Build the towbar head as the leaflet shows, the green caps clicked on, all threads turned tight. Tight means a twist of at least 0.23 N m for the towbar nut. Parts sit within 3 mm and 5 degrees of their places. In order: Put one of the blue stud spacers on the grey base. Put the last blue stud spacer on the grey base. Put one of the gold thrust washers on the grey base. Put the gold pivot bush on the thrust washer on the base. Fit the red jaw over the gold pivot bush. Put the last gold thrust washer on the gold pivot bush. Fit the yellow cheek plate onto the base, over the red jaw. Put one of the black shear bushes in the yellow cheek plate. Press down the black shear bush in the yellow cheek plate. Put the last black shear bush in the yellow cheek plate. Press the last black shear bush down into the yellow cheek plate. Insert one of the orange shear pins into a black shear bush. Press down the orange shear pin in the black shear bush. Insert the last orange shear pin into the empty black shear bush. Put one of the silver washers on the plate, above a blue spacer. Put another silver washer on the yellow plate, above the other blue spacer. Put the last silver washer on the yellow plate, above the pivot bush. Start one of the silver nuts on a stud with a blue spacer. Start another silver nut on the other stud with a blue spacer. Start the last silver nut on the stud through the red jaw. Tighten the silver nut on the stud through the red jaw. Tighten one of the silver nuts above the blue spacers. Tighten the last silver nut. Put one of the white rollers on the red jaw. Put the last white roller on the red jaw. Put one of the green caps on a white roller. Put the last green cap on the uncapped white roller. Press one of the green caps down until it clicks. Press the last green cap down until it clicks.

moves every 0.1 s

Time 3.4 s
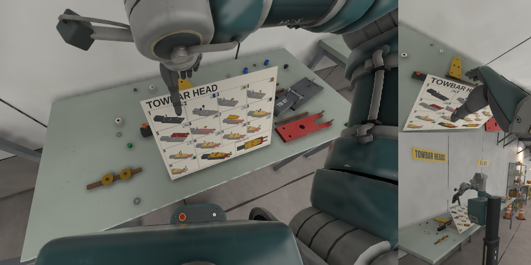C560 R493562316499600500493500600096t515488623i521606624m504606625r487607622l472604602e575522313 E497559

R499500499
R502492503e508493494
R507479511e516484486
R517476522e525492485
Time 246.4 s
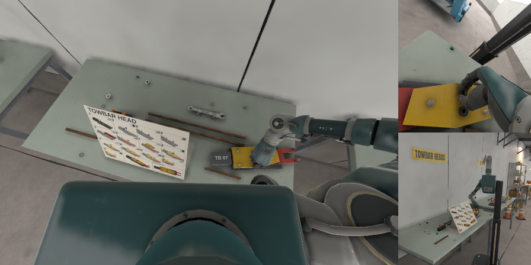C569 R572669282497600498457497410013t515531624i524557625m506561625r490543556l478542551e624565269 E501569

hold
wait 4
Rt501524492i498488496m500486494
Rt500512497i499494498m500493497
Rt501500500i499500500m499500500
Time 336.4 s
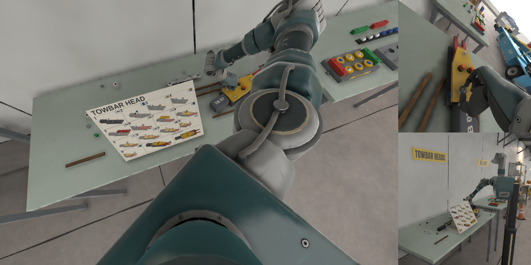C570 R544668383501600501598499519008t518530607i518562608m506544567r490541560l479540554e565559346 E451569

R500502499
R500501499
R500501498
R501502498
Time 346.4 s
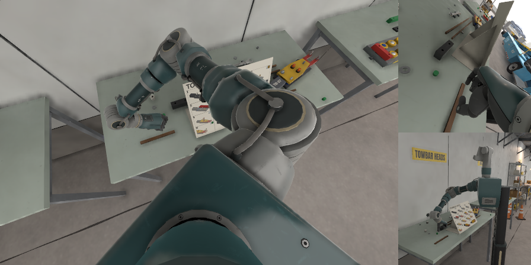C570 R452666326500600501593499537018t517523607i517570608m506543574r490540566l479539559e493577341 E451569

R480502549500490500500
R482504549500490500500
R482507549500491501500
R482515546500491501500
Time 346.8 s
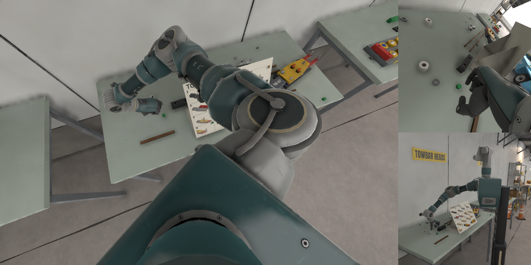C570 R444668348500600500587500549018t517523607i517570608m506543574r490540566l479539559e490576339 E451569

R485522540500491500500e487518485
R491526526500493500500
R496526512501495501500
R499517503501497501500
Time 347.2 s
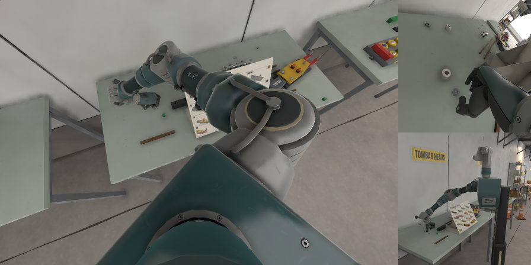C570 R439677360500600500582500558018t517523607i517570608m506543574r490540566l479539559e486583333 E451569

hold
hold
R500500498
hold
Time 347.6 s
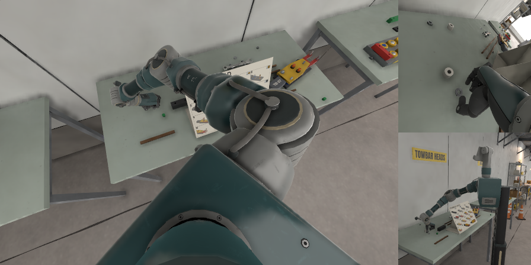C570 R439679361500600500581500559018t517523607i517570608m506543574r490540566l479539559e485584333 E451569

hold
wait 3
R501498498
R502498498
hold
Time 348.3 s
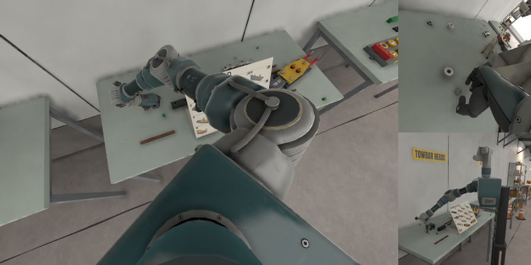C570 R439679360500600500581500559018t517523607i517570608m506543574r490540566l479539559e486584333 E451569

hold
hold
R499505500
R499511501
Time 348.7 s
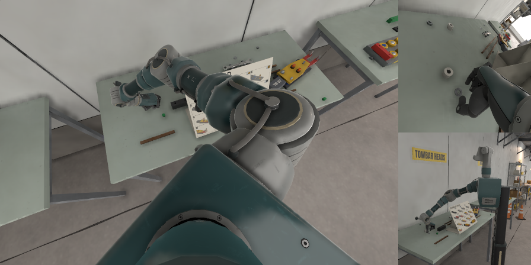C570 R439680361500600500581500559018t517523607i517570608m506543574r490540566l479539559e485585332 E451569

R499513500
R500511499
R501508499
R501506499
